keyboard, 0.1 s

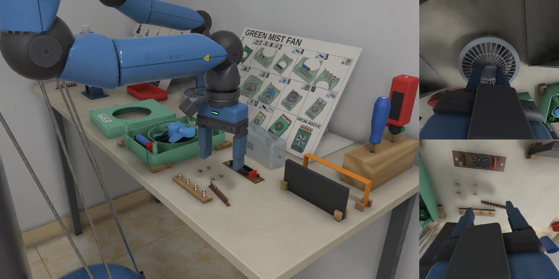R 25 373 712, 0 100 -1, 79 0 -61, 74. L -31 397 1268, 0 100 -1, 14 -1 -99, 34. Base. Camera 451, 0 42 91, 100 0 0

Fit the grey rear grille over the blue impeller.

L> a6 r9 s6 x9
